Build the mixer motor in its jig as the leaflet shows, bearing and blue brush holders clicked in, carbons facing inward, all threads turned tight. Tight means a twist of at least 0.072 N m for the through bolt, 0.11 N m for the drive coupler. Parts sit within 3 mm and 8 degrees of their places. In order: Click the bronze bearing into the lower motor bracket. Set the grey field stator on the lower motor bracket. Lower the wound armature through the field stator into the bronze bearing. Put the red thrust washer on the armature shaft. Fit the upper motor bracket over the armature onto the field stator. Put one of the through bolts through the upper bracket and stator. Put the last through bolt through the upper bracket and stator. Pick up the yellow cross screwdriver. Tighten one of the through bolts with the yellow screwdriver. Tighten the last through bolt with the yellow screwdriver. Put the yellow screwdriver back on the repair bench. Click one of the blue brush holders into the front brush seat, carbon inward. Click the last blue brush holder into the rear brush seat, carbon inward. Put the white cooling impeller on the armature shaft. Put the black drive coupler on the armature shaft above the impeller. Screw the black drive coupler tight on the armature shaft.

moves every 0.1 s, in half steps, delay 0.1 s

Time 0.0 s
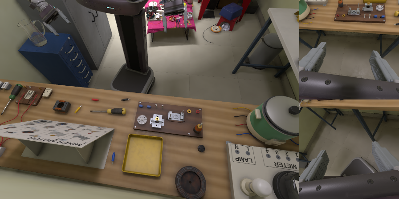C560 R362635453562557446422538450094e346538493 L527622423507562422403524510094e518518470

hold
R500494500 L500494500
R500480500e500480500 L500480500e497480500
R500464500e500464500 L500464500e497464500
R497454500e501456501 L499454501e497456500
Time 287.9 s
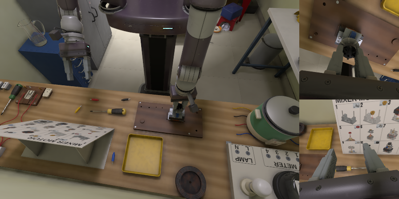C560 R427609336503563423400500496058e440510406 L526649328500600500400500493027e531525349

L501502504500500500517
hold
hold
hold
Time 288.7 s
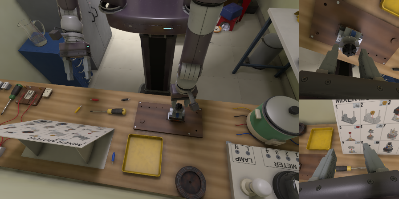C560 R427609336503563422400500496058e440510406 L526644328500600499400500493044e532520351

L554454490477504500500
L561474488475504500500
L554494490479504501500
L550504488480502500500
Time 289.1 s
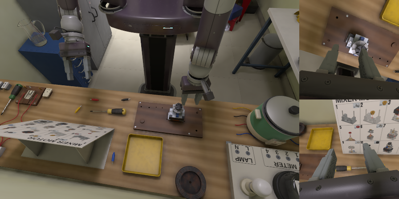C560 R427609336503563422400500496058e440510406 L537638326499599484400498496044e539514356

L550504488480502500500
L561504491477504500500
L589508486476504498500
L611510482469506497500
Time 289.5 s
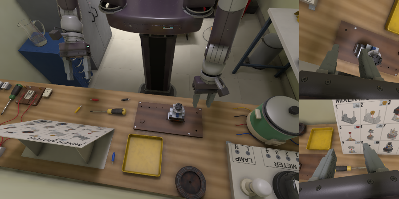C560 R427609336503563422400500496058e440510406 L552640322498594466400497499044e552521367

L612508478459506498500
L602504479453504498500
L588502482455504496500
L571500484458502496500
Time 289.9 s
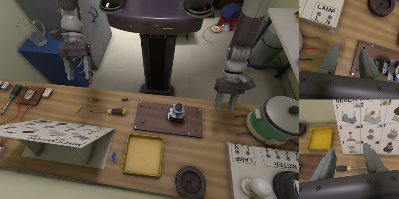C560 R427609336503563422400500496058e440510406 L574642317496579438400498504044e567530372

L553500488466500497500
L538498494475500497500
L524498496482500498500
L513500499489500500500
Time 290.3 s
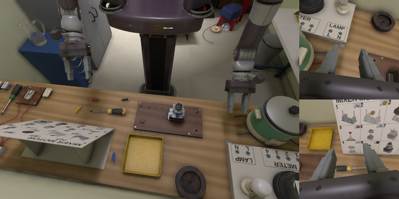C560 R427609336503563422400500496058e440510406 L583642315496564424400500505044e575538375

Re499500499 L506498500e493512518
hold
hold
hold
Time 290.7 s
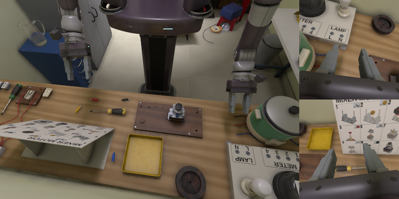C560 R427609336503563422400500496058e440510406 L583642315496563422400500505044e574539377

hold
hold
hold
hold
